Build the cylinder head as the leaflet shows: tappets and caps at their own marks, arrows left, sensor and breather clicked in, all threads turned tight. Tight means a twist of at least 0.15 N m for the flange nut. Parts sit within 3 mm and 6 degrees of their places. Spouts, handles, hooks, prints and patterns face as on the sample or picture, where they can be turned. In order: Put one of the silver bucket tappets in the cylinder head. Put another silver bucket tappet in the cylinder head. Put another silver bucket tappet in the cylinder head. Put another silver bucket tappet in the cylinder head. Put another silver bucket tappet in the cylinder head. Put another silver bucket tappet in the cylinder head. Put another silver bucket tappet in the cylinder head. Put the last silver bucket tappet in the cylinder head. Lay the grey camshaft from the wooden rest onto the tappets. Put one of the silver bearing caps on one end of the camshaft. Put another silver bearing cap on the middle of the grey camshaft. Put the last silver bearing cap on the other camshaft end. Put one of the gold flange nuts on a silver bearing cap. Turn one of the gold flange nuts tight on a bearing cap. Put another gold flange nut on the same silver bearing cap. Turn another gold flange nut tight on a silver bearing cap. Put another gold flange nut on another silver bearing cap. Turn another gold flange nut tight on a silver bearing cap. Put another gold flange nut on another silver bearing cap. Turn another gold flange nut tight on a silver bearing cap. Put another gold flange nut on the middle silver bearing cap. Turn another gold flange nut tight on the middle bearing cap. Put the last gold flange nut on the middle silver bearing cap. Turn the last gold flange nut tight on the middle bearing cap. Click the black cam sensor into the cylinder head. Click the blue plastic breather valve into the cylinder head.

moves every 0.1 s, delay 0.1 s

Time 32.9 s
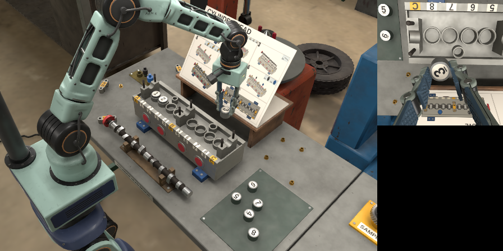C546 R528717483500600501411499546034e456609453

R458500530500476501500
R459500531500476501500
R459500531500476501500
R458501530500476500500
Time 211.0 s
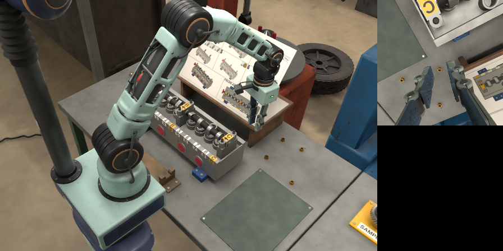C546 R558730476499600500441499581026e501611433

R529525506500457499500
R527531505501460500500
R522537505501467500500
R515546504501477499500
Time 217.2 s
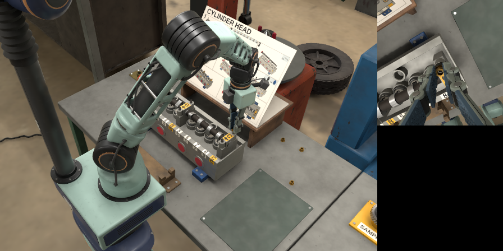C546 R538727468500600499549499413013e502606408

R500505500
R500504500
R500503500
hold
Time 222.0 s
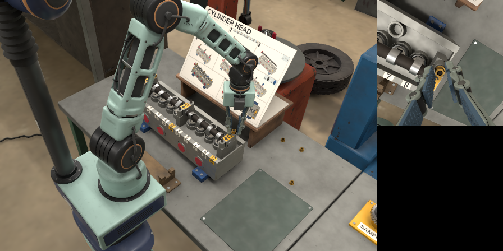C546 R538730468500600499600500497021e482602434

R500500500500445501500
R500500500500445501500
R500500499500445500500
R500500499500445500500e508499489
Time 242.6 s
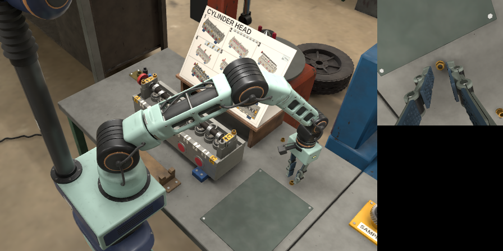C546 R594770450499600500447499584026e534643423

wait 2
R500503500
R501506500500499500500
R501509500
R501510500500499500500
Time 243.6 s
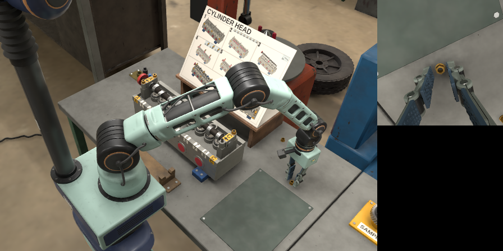C546 R594775450499600500445499584026e536647424

R500503500
R500502500
hold
R500501500500500500474
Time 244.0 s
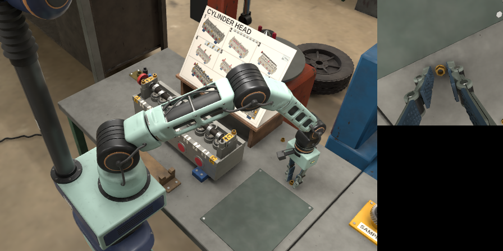C546 R594777450499600500445499584026e536648424

hold
hold
hold
hold
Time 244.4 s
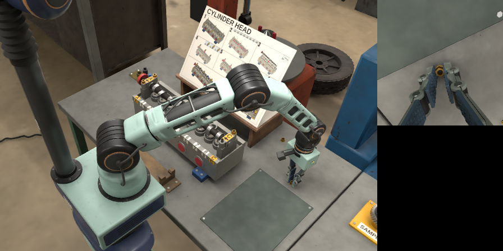C546 R594777450499600500445499584014e536648424

hold
hold
hold
R499496500500498500500
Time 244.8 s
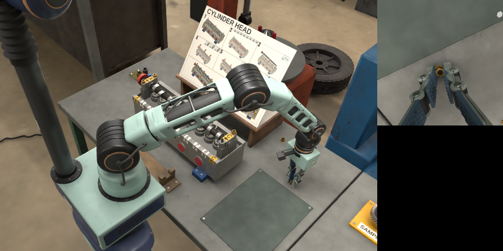C546 R594777450499600500445499584013e536648424

R497490501500496500500
R493482501500491500500
R488475501500485500500
R480470502500474500500
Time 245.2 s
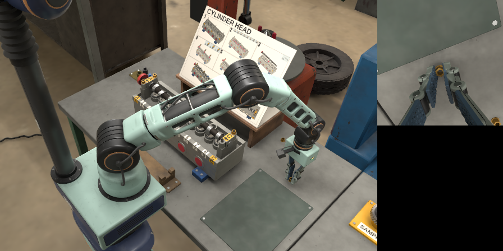C546 R593773451500600500440499580013e534645423

R473469504500465501500e485470485
R469469504499460501500e483470483
R468470504499458501500
R467470504500456501500
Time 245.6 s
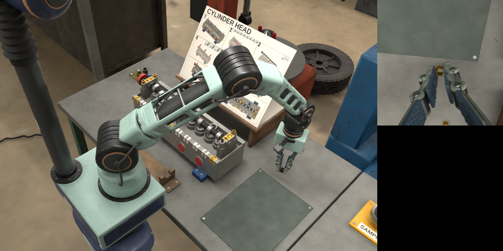C546 R582760452500600500410500543013e528631417

R467470504500457501500
R468470504500457501500
R468470505500457501500
R467471504500457501500
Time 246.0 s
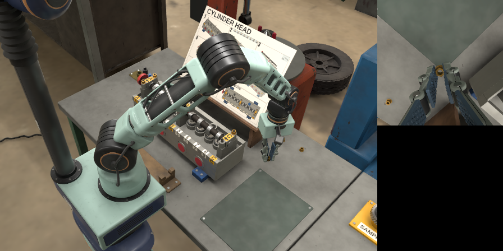C546 R566745454500600500404500471013e519619410

R467471504500457501500
R467471504500456501500
R468471505500456501500
R467474505500456501500
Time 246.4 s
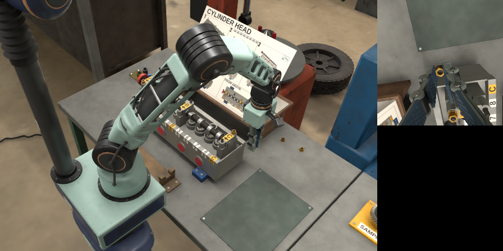C546 R554734455500600500435500424013e508610404

R467477504500456501500e479488486
R467483504500457501500e483491487
R468489504500457501500e486493489
R471497504500462501500e492497491
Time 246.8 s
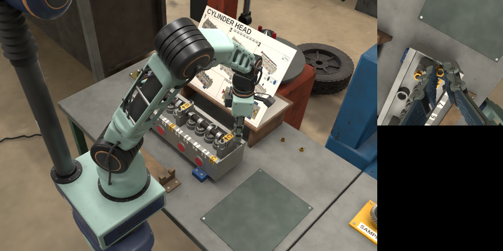C546 R539724456500600499495499400013e498604398

R475502504500467501500e498500492
R483504503500477500500
R490504501500486500500
R495502501500494501500
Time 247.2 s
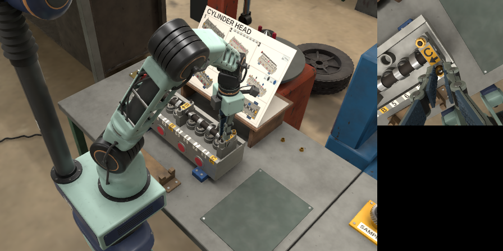C546 R528725458501600499544499410013e496603395

R499501500500498501500
hold
hold
R500502500
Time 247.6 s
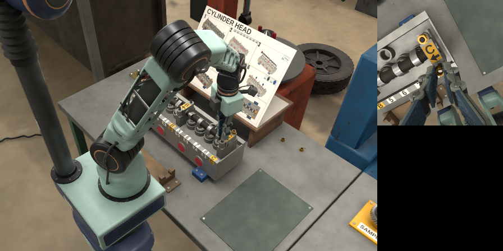C546 R528725458500600499548499412013e497604395

R500504500
R500505500
R500505500
R499504501
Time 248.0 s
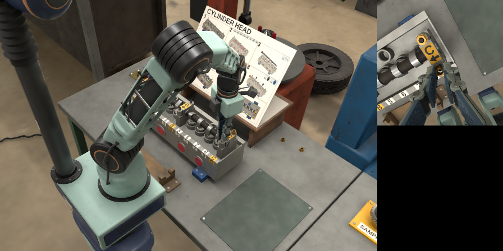C546 R528727458500600499548499412013e498604395

R499504501
R500505500
R501506500
R501504500
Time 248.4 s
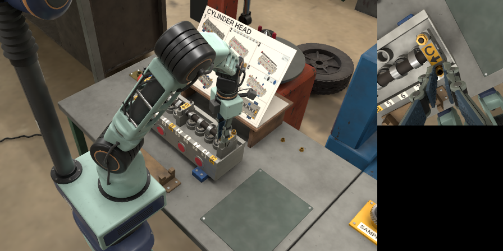C546 R528729458500600499548499412013e499605396

R500503500
hold
hold
R500502500500519499500
R500502500500538499500
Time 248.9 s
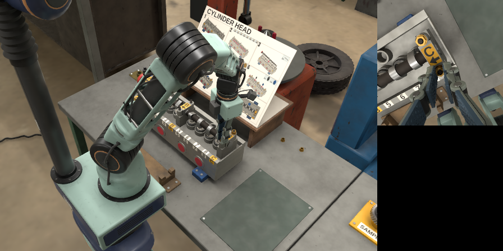C546 R528729458500600499548499412013e500605396

R500502500500549500500
R500502500500552500500
R500502500500554500500
R500502500500554500500
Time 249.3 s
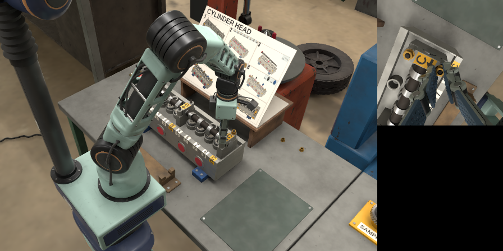C546 R528729458500600499494499400013e494602402

R500502500500554500500
R500502500500554500500
R500502500500554500500
R500502500500554500500
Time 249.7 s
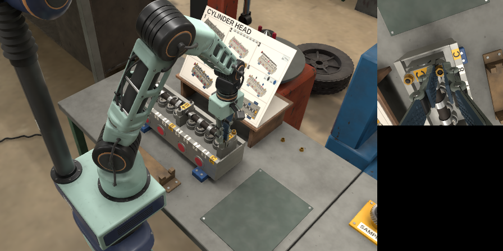C546 R528729458500600500419500442013e489599408

R500502500500554500500e496499508
R500502500500555500500
R500502500500555500500
R500502500500554500500
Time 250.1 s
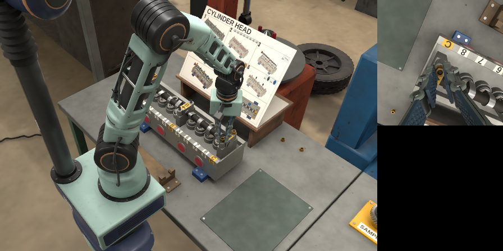C546 R528729458500600500400500508013e486598411

R500502500500553500500
R500502500500554500500
R500502500500554500500
R500502500500554500500
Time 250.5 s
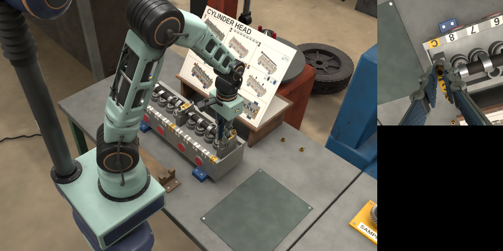C546 R528729458500600500444500583013e483598415

R500502500500555500500
R500502500500554500500
R500502500500554500500e499500503
R500502500500554500500
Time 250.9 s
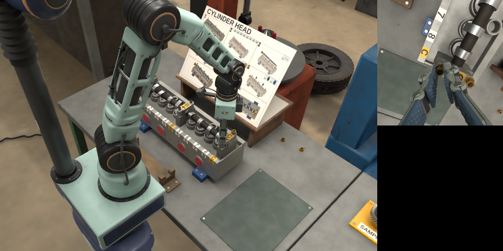C546 R527729458500600500520500598013e481598417

R500502500500554500500
R500502500500554500500
R500502500500555500500
R500502500500554499500
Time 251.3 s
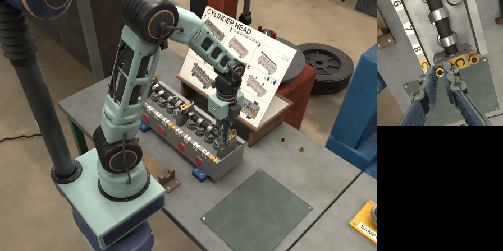C546 R527729458500600500584500554013e480598419

R500502500500554499500
R500502500500553500500
R500502500500554500500
R500502500500552499500
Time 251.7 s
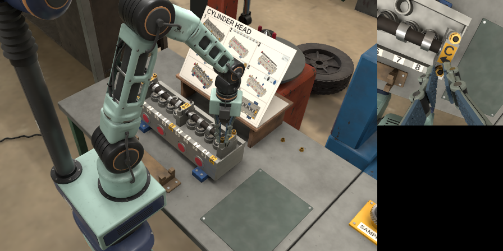C546 R527729458500600500597500478013e479597421

R500502500500539500500
R500502500500524500510
R500502500500511500508
hold
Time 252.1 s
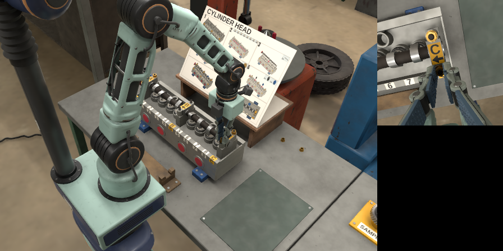C546 R527730458500600499570500428015e477598423

hold
R500500500500497500500
R500500500500480500500
R500500500500462500500
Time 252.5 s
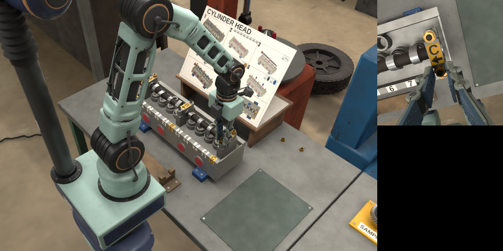C546 R527730458500600500569500427021e478598423

R500500500500452500500
R500500500500447500500
R500500500500444500500
R500499500500444500500
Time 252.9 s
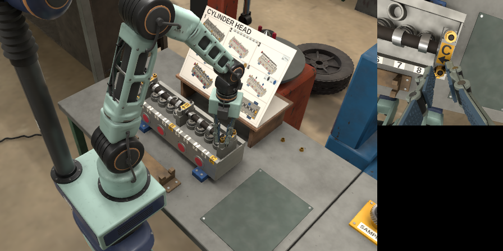C546 R527730458500600499599500485021e479598422

R500499500499444500500
R500500500499445500500
R500501500500445501500
R500500500500444501500
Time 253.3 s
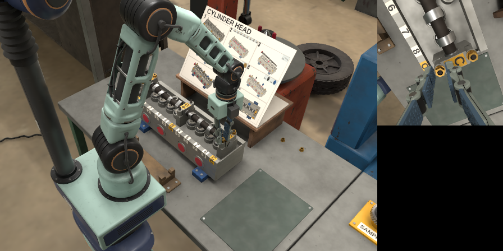C546 R527730458501600499578500563021e480598420

R500500500500444500500
R500500500500445500500
R500500500500445501500
R500500500500445501500
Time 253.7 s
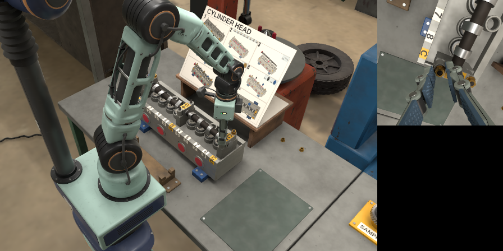C546 R527730458500600499516501599021e481598418

R500500500500444500500
R500499500500444500500
R500499500500445500500
R501500500500445500500
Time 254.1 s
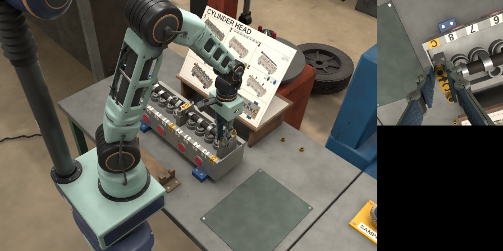C546 R527730458500600499430500572021e483598416

R500500499500445500500
R500500500500444500500
R500500500500444500500
R500500500500444500500
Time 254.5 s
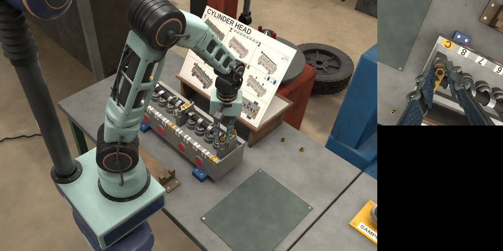C546 R528730458500600500400500508021e485598413

R500500500500445500500
R500500500500445500500
R500500500500444500500
R500500500500444500500e510503488
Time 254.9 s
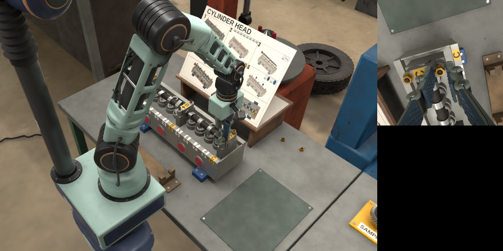C546 R528730458500600499434500425021e487599410

R500500500500445500500
R500500500500445500500
R500500500500445500500
R500500500500447500500
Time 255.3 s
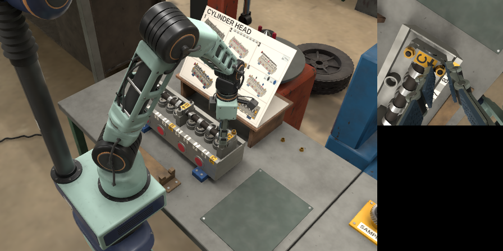C546 R528730458500600499501499400021e491600405

R500500500500461500500
R500500500500476500500
R500500500500489500500
hold
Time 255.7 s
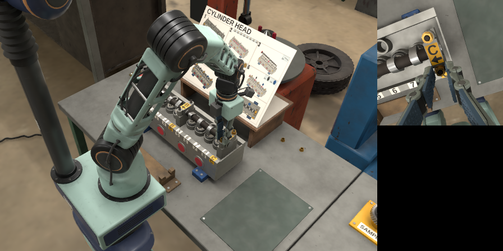C546 R528730458500600499565499424021e495602401

hold
R500500500500500500479
hold
hold
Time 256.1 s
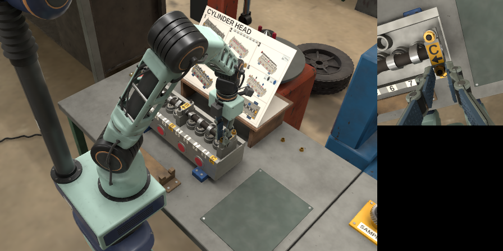C546 R528730458500600499568499426021e495602401

hold
hold
hold
hold
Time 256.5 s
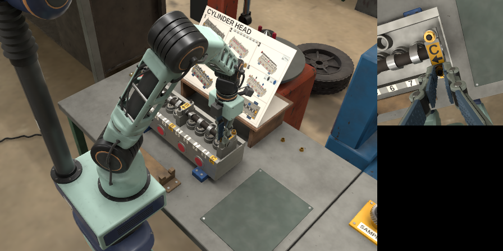C546 R528730458500600499568499426013e495602401

hold
R500500500500520500500
R500500500500540500500
R500500500500550500500
R500500500500553500500
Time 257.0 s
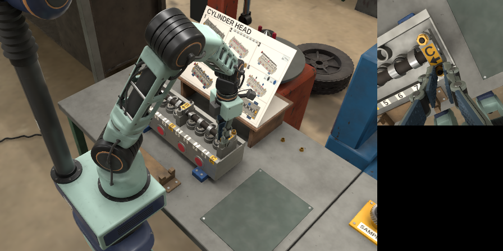C546 R528730458500600499551499414013e493601403

R500500500500556500500
R500500500500556500500
R500500500500555500500
R500500500500555499500
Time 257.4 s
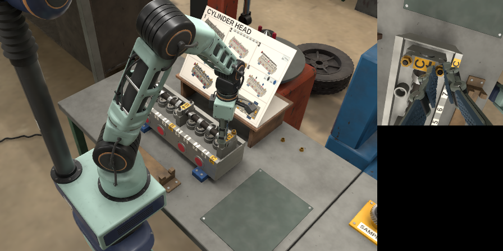C546 R528730458500600499465499406013e489599409

R500500500500555499500
R500500500500555500500
R500500500500555500500
R500500500500556500500e496499504
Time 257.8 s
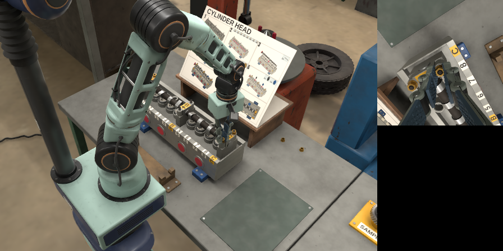C546 R528730458500600499407500462013e485598413

R500500500500555500500
R500500500500555500500
R500500500500555500500
R500500500500556500500
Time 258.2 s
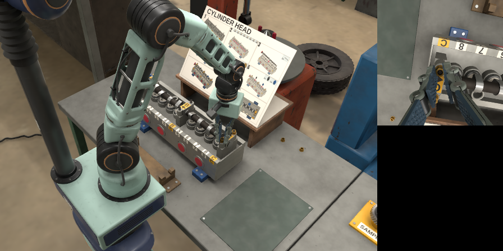C546 R528730458500600499410500543013e484598415

R500500500500555500500
R500500500500555499500
R500500500500555499500
R500500500500556500500
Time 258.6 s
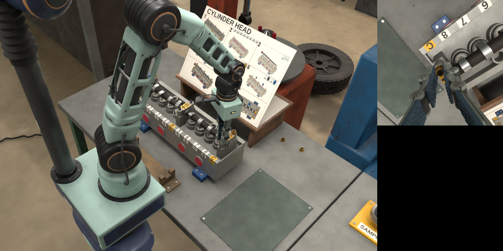C546 R527730458500600499471500596013e481598418

R500500500500556500500
R500500500500556500500
R500500500500556500500
R500500500500556499500e498500502
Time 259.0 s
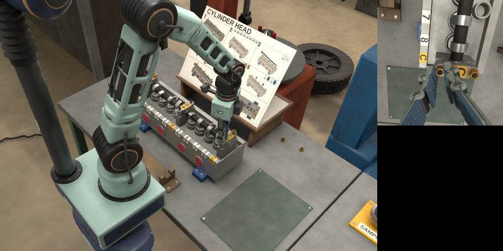C546 R527730458500600499541501591013e480598420

R500500500500555499500
R500500500500556499500
R500500500500556499500
R500500500500555499500
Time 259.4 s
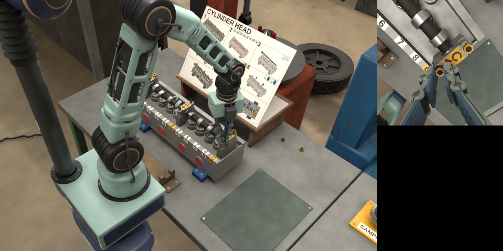C546 R527730458500600499598500520013e479598422

R500500500500556499500
R500500500500553499500
R500500500500540499500
R500500500500524499510
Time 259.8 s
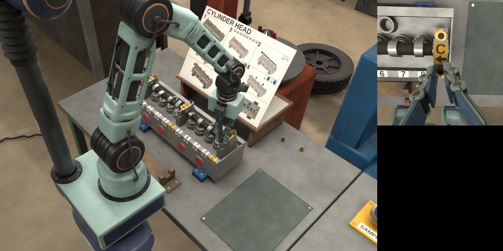C546 R527730458499600499582500443013e477598424

R500500500500511499508
hold
hold
R500500500500496500500
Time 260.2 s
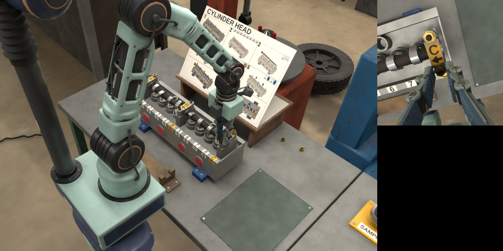C546 R527730458500600499567499426021e476598424

R500500500500480500500
R500500500500462500500
R500500500500451501500
R500500500499447501500
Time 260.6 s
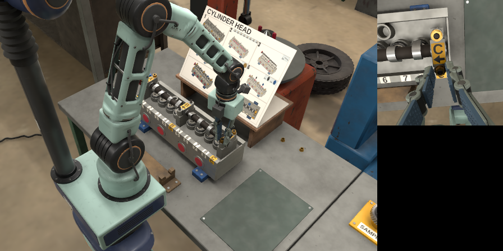C546 R527730458500600499581499441021e477597424

R500500500500445500500
R500500500500444500500
R500500499500445500500
R500500500500445501500
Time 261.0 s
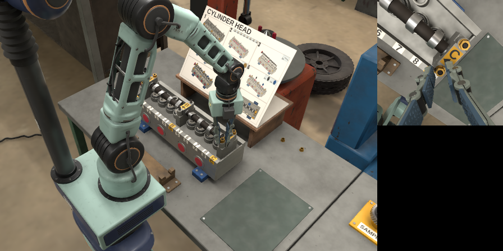C546 R527730458500600499599500517021e478597422

R500500500500444501500
R500500500500445500500
R500500500500445500500e505500493
R500500500500444500500
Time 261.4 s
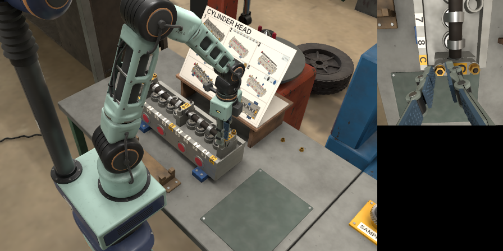C546 R528730458500600500555500584021e480597420

R500500500499444500500
R499500501499444500500
R500500500500444501500
R501500499500445501500
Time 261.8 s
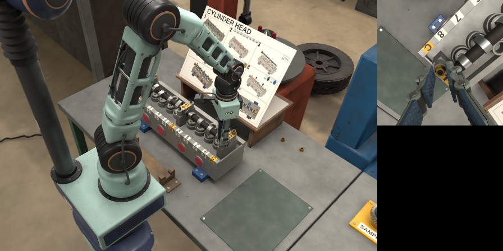C546 R527730458500600499475501597021e481598418

R501500500500445500500
R500500501500445500500
R499500500500444500500
R500500499500445500500
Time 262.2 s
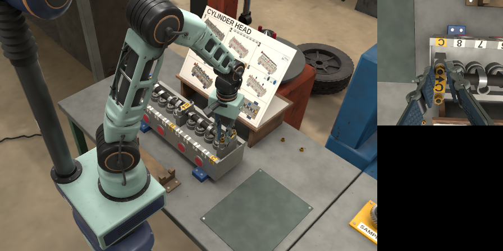C546 R528730458500600499407500538021e483598415

R500500500500445500500
R500500500500445500500e508502490
R500500500500445500500
R500500500500445500500
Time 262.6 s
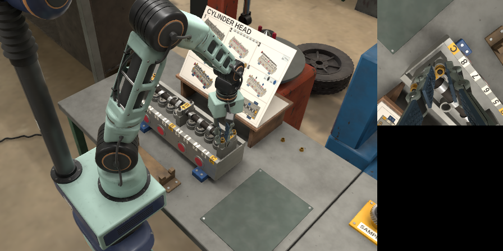C546 R527730458500600499406500466021e486598412

R500500500500444500500
R500500500500445500500
R500500500500445500500
R500500500500444500500
